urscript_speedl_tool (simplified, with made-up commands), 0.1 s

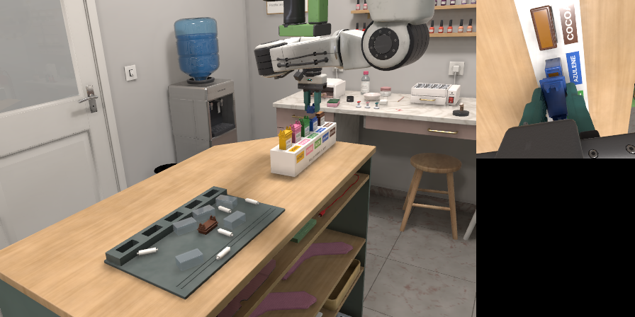R 256 359 1466, 0 100 0, 84 0 -54, 28. Base. Camera 531, -2 35 94, 100 6 0

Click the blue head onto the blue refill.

speedl(in_tool([0.005, -0.002, 0.003, 0.00, 0.00, 0.00]), a=5)
rq_move(255)
set_base([0.000, 0.000, 0.00])
